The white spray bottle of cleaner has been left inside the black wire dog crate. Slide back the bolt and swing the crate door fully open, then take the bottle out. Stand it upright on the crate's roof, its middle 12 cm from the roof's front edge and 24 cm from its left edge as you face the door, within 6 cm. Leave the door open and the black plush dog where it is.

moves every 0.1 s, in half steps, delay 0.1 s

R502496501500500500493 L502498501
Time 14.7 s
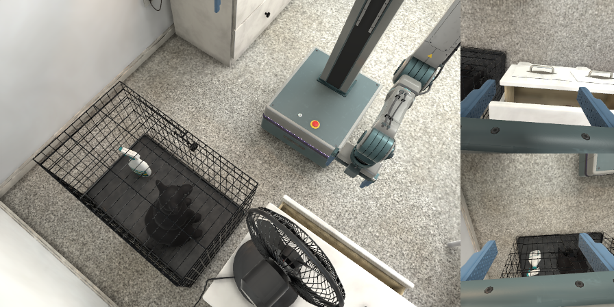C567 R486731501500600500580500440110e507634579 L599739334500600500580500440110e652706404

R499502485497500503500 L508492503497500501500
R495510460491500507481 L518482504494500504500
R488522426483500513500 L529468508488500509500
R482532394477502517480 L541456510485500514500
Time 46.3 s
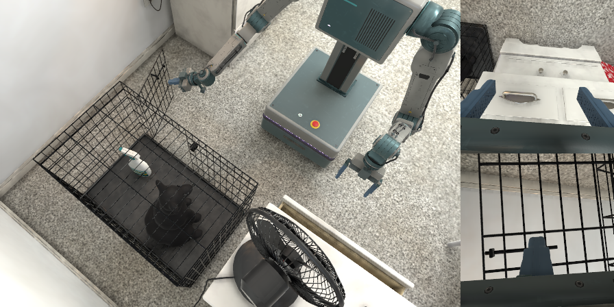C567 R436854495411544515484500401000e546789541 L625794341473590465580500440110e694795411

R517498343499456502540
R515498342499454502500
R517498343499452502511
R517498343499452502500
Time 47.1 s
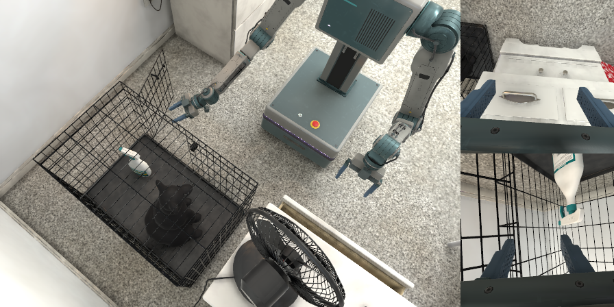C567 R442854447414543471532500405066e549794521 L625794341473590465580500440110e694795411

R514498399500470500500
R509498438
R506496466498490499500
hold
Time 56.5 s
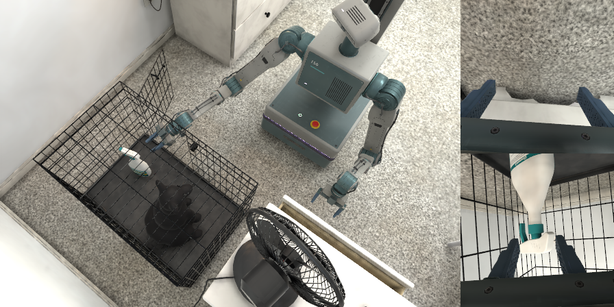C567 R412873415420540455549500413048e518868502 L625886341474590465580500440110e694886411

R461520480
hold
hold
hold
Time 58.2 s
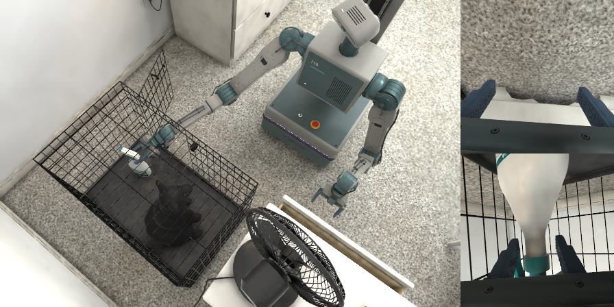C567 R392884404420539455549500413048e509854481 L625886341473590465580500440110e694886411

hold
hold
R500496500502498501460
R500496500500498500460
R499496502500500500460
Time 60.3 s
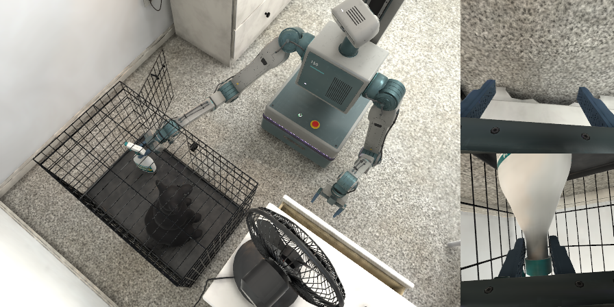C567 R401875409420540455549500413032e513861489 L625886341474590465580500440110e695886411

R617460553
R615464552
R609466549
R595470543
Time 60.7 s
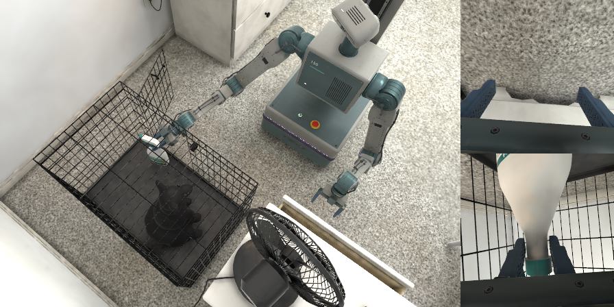C567 R419871417420540455549500413032e520870505 L625886341474590465580500440110e695886411

R575476534
R547480521
hold
hold
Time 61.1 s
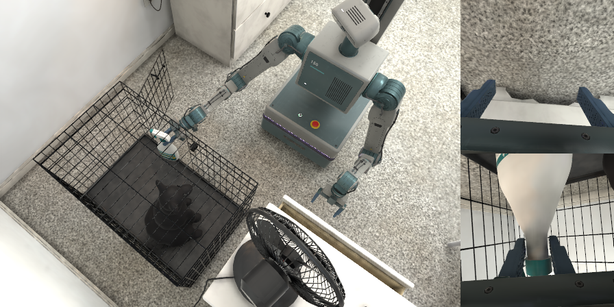C567 R430868422420540455549500413032e525874515 L625886341474590465580500440110e695886411

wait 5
R502490501
hold
hold
R523480512499504502500
R548470526499508502500
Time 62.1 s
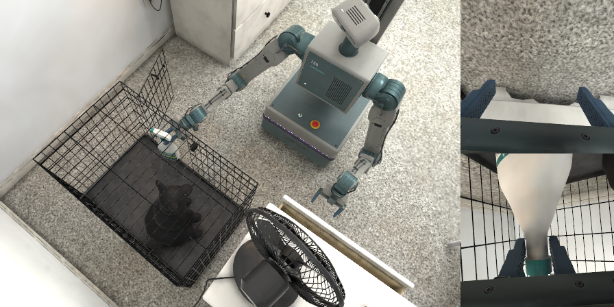C567 R431868422420540455549500413032e525874516 L625886341474590465580500440110e695886411

R581458543499514502500
R603448553499516502500
R614436558499518502500
R618424555499520502500
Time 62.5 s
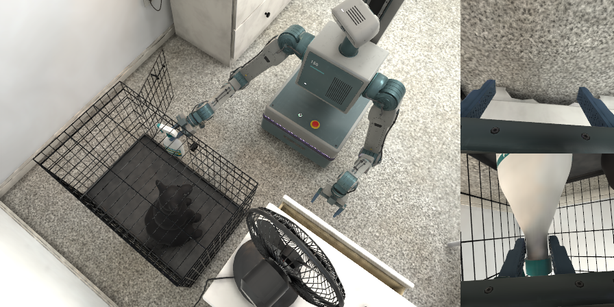C567 R440864427418540459544501410032e529876520 L625886341474590465580500440110e695886411

R610406543497518501500
R601390528497516501500
R584374509497512503500
R569362492
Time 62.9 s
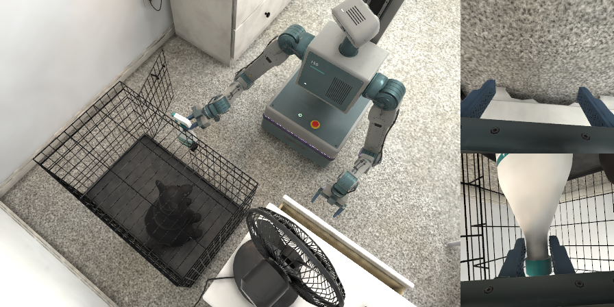C567 R457851434414539468536501407032e535880520 L625886341474590465580500440110e695886411

R556356479497506501500
R549350474497504501500
R544350470497504501500
R544350470
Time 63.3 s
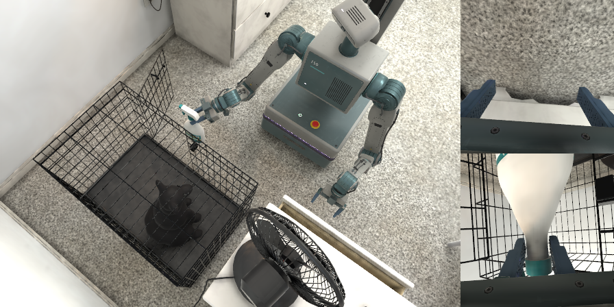C567 R467831432413539471532501405031e536880501 L625886341474590465580500440110e694886411

R545350468497502501500
R545348468497502501500
R543348467
R543350467497504501500
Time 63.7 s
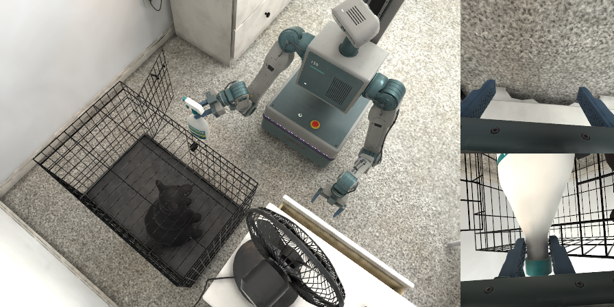C567 R473809428412539473530501405031e535871473 L625886341474590465580500440110e694886411

R543350469
R545350468498504504500
R544350470
R544350470
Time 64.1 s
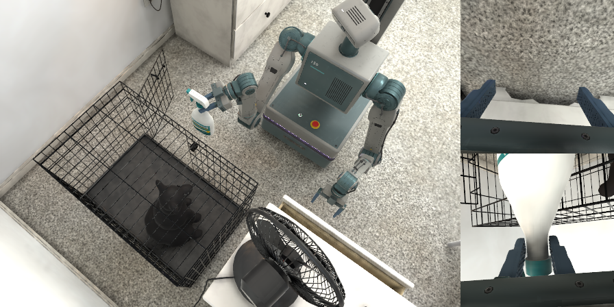C567 R480786423411539474528501404031e538854446 L625886341474590465580500440110e695886411

R543350469497502501500
R541352463497502501500
R535358448497500503500
R525370430498496504500
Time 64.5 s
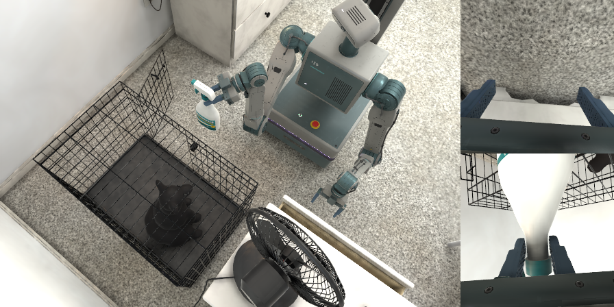C567 R485767418411539475527501404031e542832428 L625886341474590465580500440110e695886411

R508392405498492504500
R493418385499488502500
R476446369499484502500
R465470359499482502500
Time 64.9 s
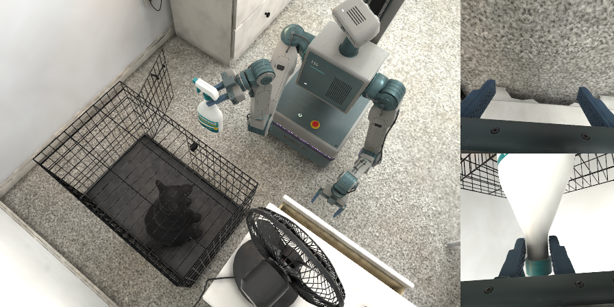C567 R488747404411538473529500404031e545815420 L625886341473590465580500440110e695886411

R457486356499480502500
R454494354500480500500
R453496356502478501500
R456498359502480501500
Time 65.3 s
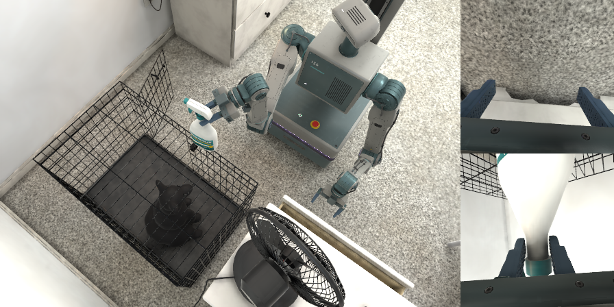C567 R483744384414537465537500407031e543810420 L625886341474590466580501440110e695886411

R461514377499482502500
R468530400499486502500
R480544438499490502500
R488550468500494500500
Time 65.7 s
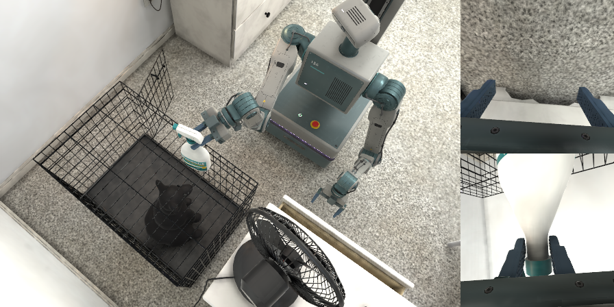C567 R476745361418537456547500412031e541805420 L625886341473590466580501440110e695886411

R496544489
R500532500
R501516503
hold
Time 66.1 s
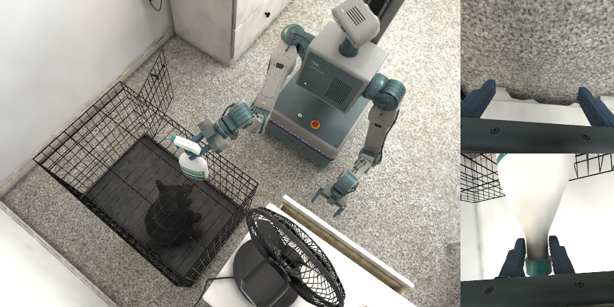C567 R474753357419537454549500413031e541810421 L625886341473590466580501440110e695886411

hold
hold
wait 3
R502494505
hold
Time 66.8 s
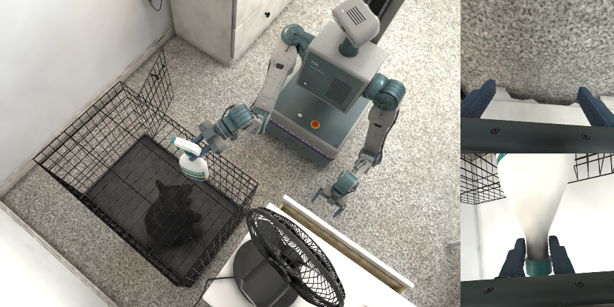C567 R474755357419538454549500413031e542812421 L625886341473590466580501440110e695886411

hold
hold
hold
R501496503500500500514
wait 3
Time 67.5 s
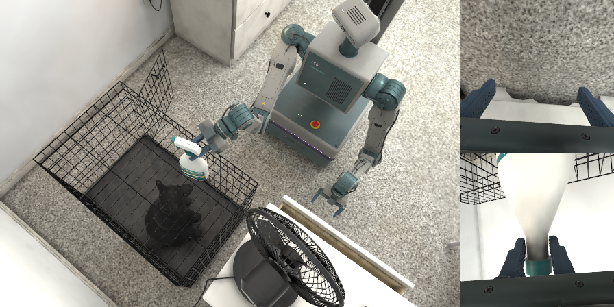C567 R474755357419537454549500413031e542812421 L625886341473590466580501440110e695886411

hold
hold
hold
hold
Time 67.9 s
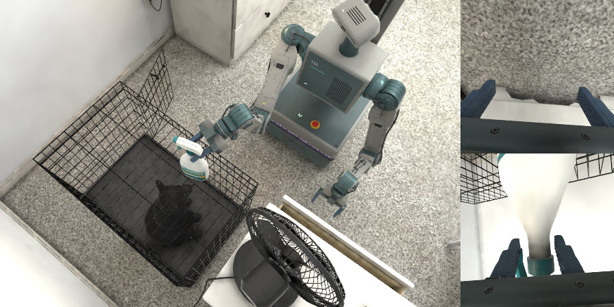C567 R474755357419537454549500413045e542812421 L625886341473590465580501440110e695886411

hold
hold
R513498510
R536498523
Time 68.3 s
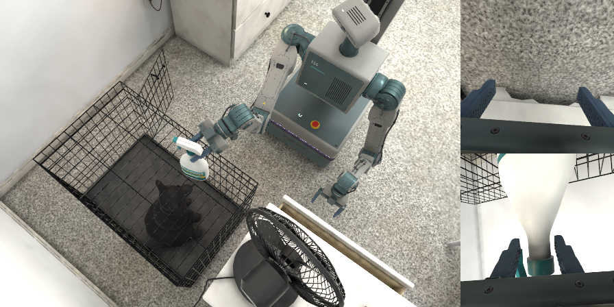C567 R474755357419537454549500413045e542812421 L625886341473590466580501440110e695886411

R559498540
R577498554
R560498577
R525498601
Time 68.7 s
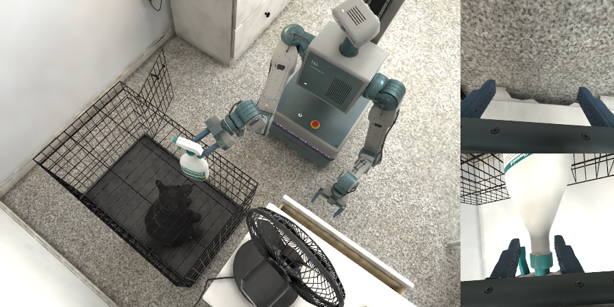C567 R481755362419537454550500413045e546815420 L625886341473590466580501440110e695886411

R480498623
R449498633
R432498636
R429496635
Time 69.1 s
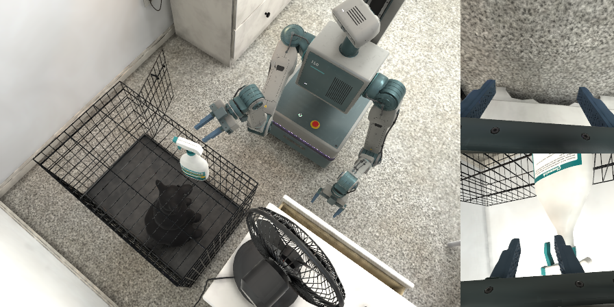C567 R482755378419537454550500413045e543820423 L625886341473590466580501440110e695886411

R434498622
R447496603
R462498575
R478496545
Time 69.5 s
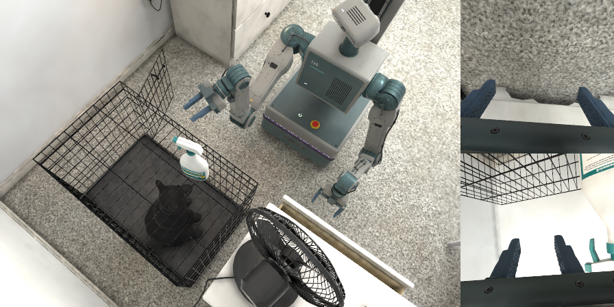C567 R472755397419537454550500413045e525823434 L625886341473590465580501440110e695886411

hold
hold
hold
hold
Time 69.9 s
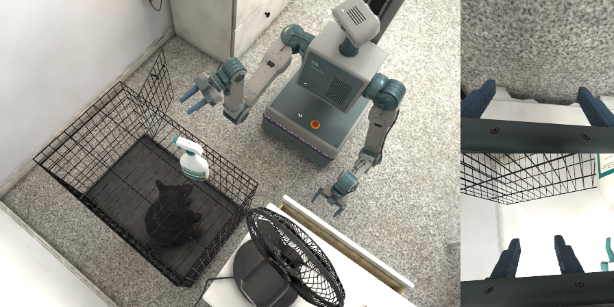C567 R469755403419537454550500413045e519823439 L625886341473590465580501440110e695886411

hold
hold
R500498500
R501500498
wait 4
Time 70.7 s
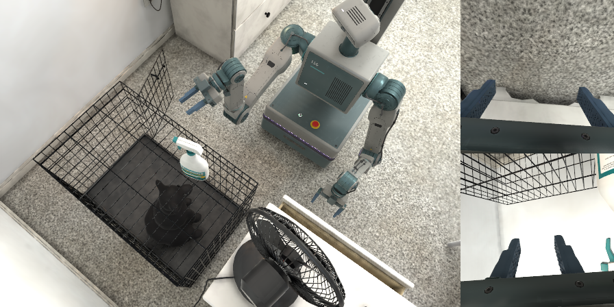C567 R469755403419537454549500413045e520823439 L625886341473590465580501440110e695886411

hold
hold
hold
hold
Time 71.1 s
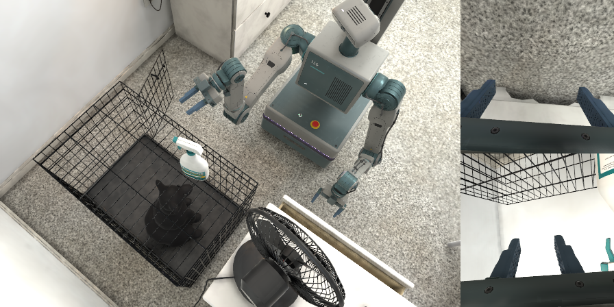C567 R469755403419537454549500413045e520823439 L625886341473590465580501440110e695886411

hold
hold
hold
hold
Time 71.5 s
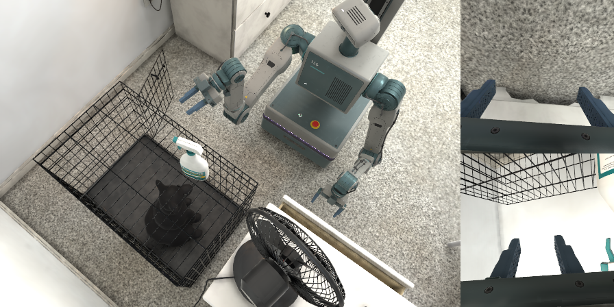C567 R469755403419537454549500413045e520823439 L625886341473590465580501440110e695886411

done
